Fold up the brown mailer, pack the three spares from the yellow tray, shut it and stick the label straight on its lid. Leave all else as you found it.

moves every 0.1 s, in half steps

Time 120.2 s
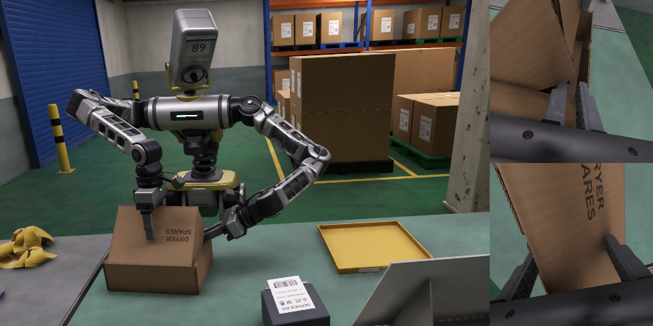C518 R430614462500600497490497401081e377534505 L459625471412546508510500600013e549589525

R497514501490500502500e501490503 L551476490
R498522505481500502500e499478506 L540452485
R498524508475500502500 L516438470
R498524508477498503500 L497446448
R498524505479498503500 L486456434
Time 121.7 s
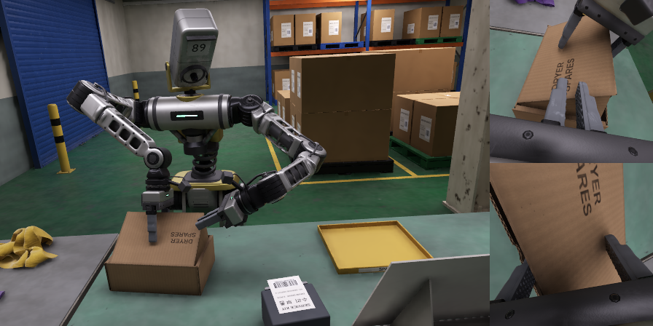C518 R431621464496596472487472405081e379528506 L458608457412547512513500599013e542583513

R503514508509500500500 L464526525
R501514507510500498500 L481528522
L492522514
hold
hold
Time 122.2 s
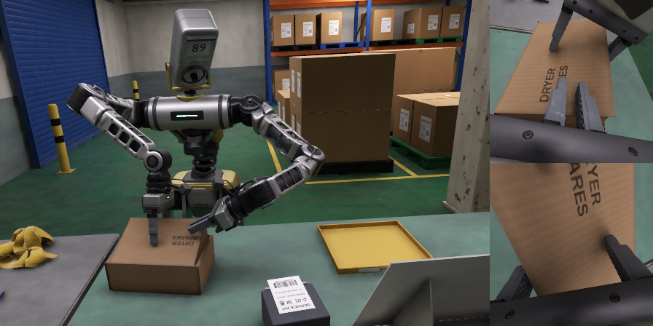C518 R431623466497597477487476404081e379530505 L453614461412547512513500599013e541586515

R503502499503500499507 L499504502
R503498503 L499512506
R503490508 L499522511
R503472512 L500532513
R494464513502500501500 L501536512
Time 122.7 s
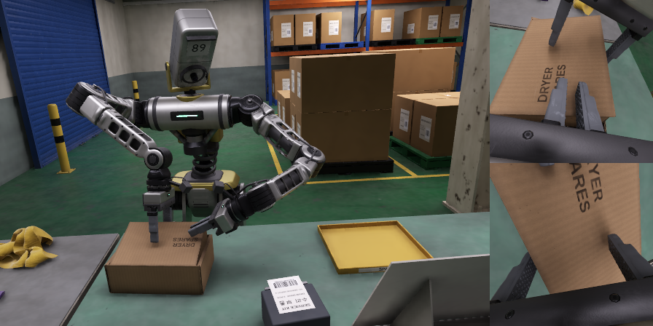C518 R431621468497597478487477403088e378528506 L453617463412546512513500599013e542588516

R456476504512500499500 L502540510
R414494491521500497500 L501540507
R393504484526500496500 L500534504
R397510486524500496500 L501526503
R424530489519500498500 L502516501
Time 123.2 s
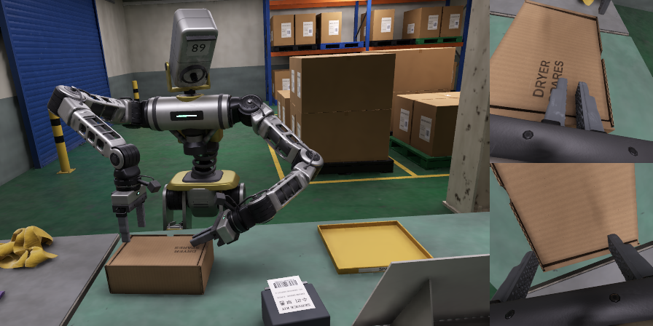C518 R410619466500600495487495401088e360532510 L453625464412546512514500599013e541591518

R453550492511500501500 L503508499
R480556495 L512484499
R495546498 L527458499
R500526500500500500500 L559442496497498497500
R499522502 L589452488496496494500
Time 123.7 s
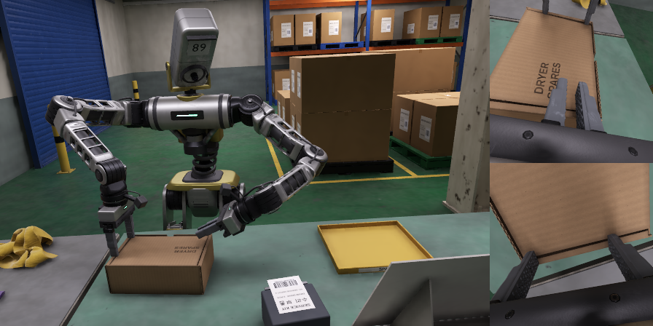C518 R404627465500600500487500401088e358538509 L460618465413547511513501599013e546587519

R499508502e490512502 L596466467487488481500
R499484502 L588476448476478467500
R497446503 L571486440469472457500
R490414508 L557492438467468456500
R463426527 L550496435465468456500
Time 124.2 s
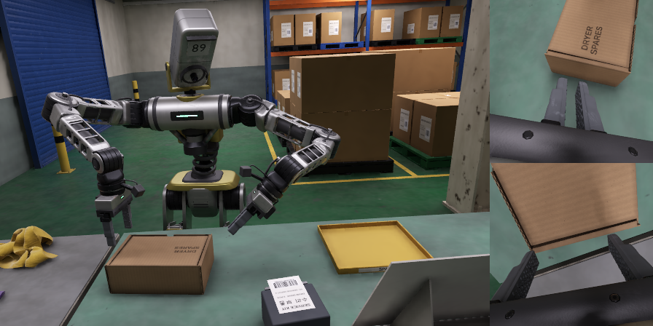C518 R403616466500600500487500401088e354534512 L482612452432571481495522598013e556575524

R434452549 L546496433466468454500
R417472561 L546494433464468453500
R413482566 L547492436464468453500
R412488568e417510581 L549492437466468454500
R410488567e420520589 L549490437464468453500
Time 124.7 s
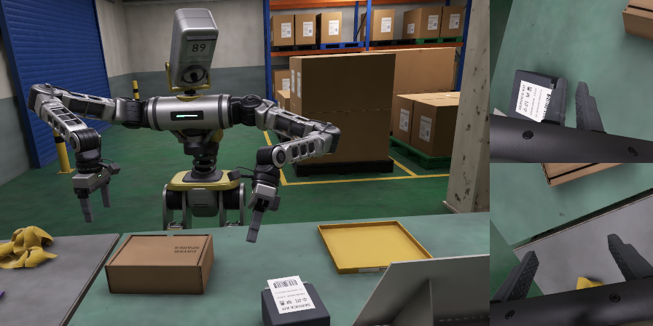C518 R382608482500600499487500401088e333531530 L495610434477578442485556582013e555571520

R408488566e425532596 L551488437464468453500
R410488567e434542602 L547486445467470456500
R410488567 L529492465479480473500
R408488566
R408486566
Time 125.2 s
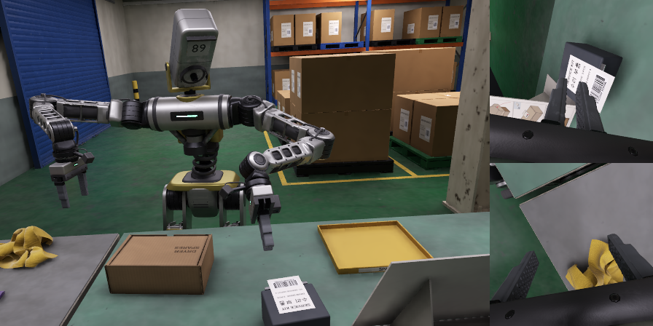C518 R357605500501600499487499401088e316542559 L504607422512564424490576564013e549573515

R416488563
R449494540
R481500513
hold
hold
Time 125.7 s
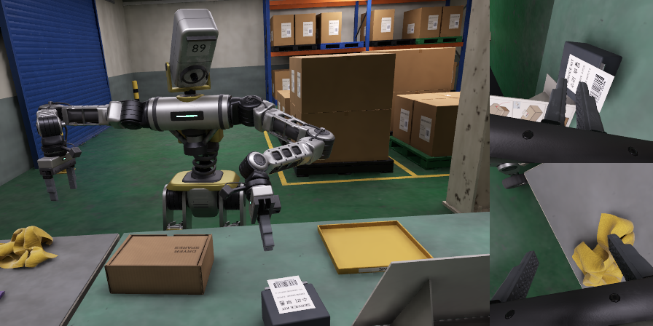C518 R346603509500600500487500401088e313549573 L504608422512565425490576564013e549573515

hold
hold
R498498499
hold
hold
hold
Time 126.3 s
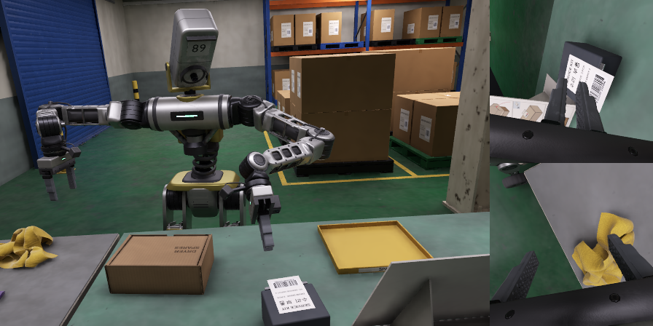C518 R346603509500600500487500401088e313549573 L504608423512565425490576564013e549573515

B495500501
B483500502
B468500504
R500498504 B458500505
B459500506
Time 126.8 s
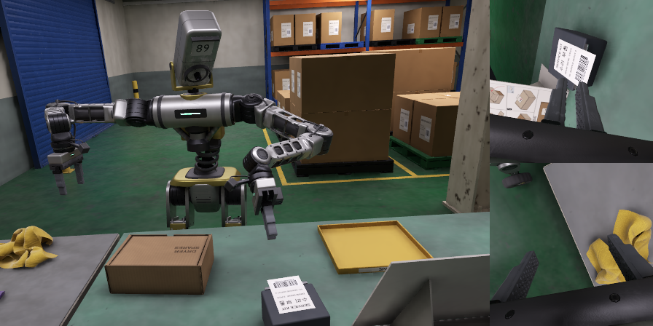C518 R348603522500600500488500401088e315549584 L507607438513565425489576564013e551573528

B470500504
B487500502
hold
hold
L501500498
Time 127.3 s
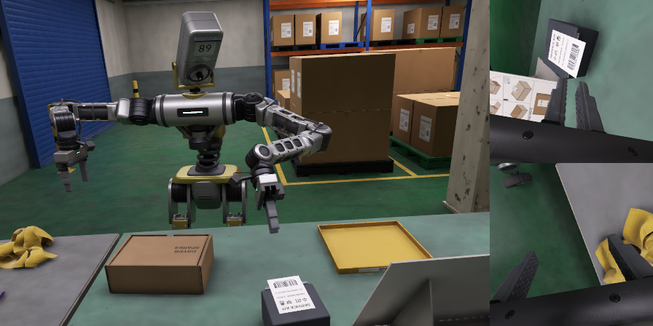C518 R349603526500600500489500401088e315549590 L509608443513565425489576564013e552573536

hold
hold
hold
L503542479500500500532
L506582459
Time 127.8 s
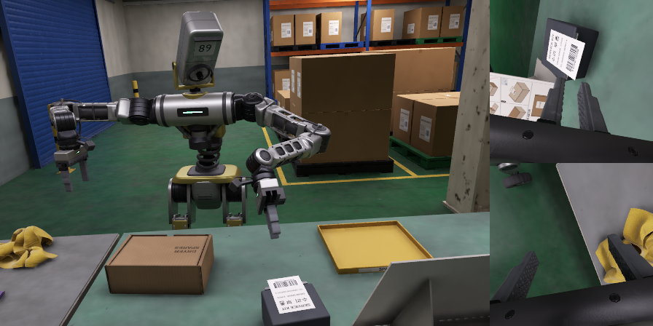C518 R349603526500600500489500401088e315549590 L509613440513565425489576564034e551574536

L506588445
L509568440
L510546438
L511530441
L508508446
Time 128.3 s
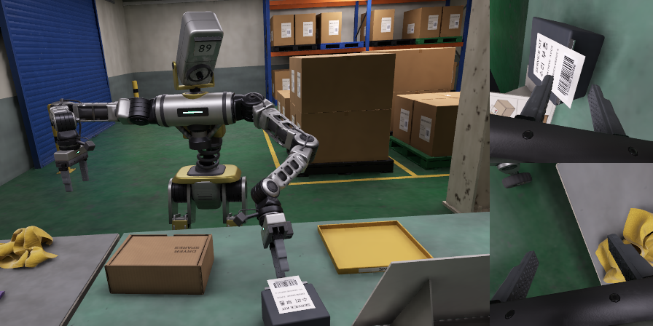C518 R349603526500600500489500401088e315549590 L512627424513565425489576564045e540580529

L506496459
L503492475498500499500
hold
hold
hold
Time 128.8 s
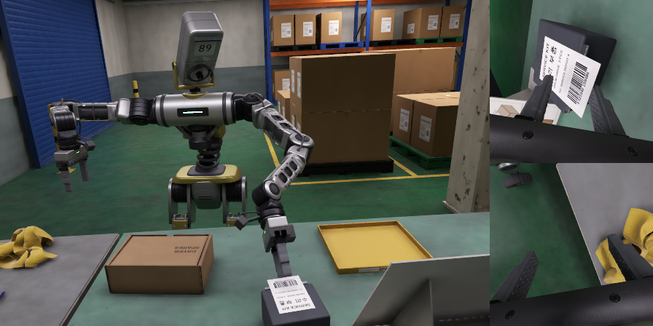C518 R349603526500600500489500401088e315549590 L513627420514565425489576564045e535579526

L500498496500500500460
L500498496500500500460
L500498496497500501476
hold
L500506496
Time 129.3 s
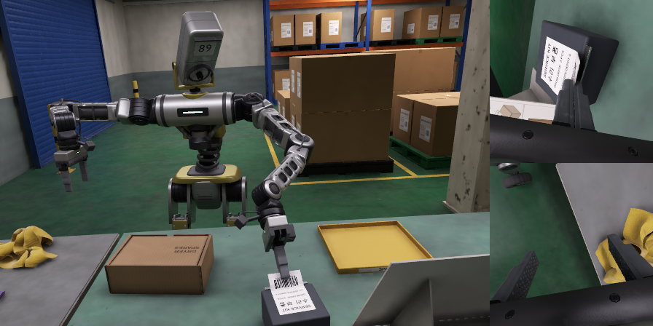C518 R349603526500600500489500401088e315549590 L513626420514564424489577563000e535579526

hold
hold
hold
L500494504
L499472511
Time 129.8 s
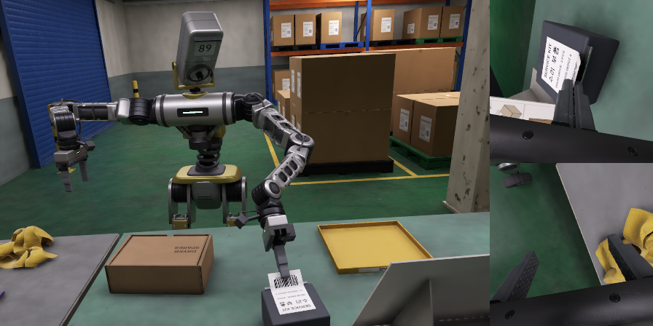C518 R349603526500600500489500401088e315549590 L513625420514564425489577563000e536579526

L497444525
L492424540
L479424552
L459432558502502501500
L434450555500506500500
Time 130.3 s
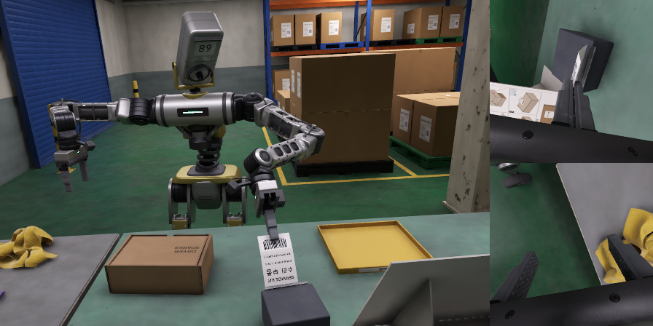C518 R349603526500600500489500401088e315549590 L506606432512564424489577563000e545573530

L409474547500508500500
L393490542500510500500
L388494539501510498500
L390494540501510498500
L391492538500510500500
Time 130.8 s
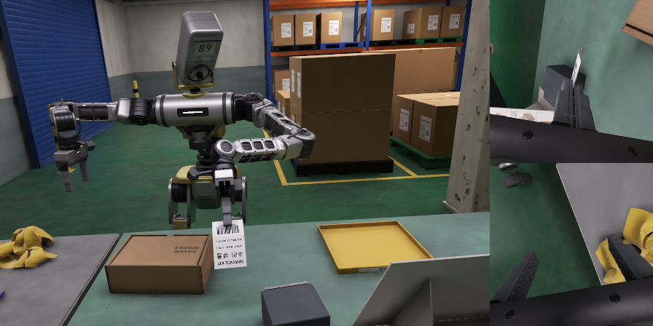C518 R349603526500600500489500401088e315549590 L477603444506564423496577564000e536575525

L391494538502510501500
L391494538502510501500
L392496539500508500500
L398500537500508500500e433496477
L406504535500508500500e440480478
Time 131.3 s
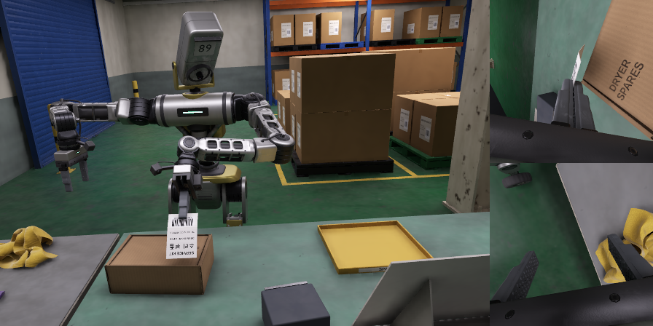C518 R349603526500600500489500401088e315549590 L448602454499564424501576564000e519576518

L414508532499508502500e443472479
L417512529500508500500e442474483
L419514530500508500500e438474486
L438510523500506500500e453478491
L472504511e478488496
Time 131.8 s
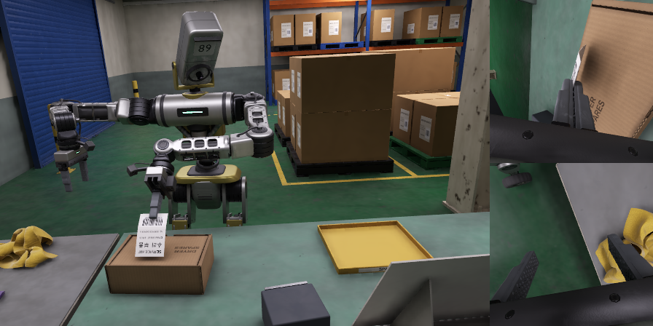C518 R348603526500600500489500401088e315549590 L428605462495564423505577564000e504569513

L495502502
hold
hold
hold
hold
L501498498
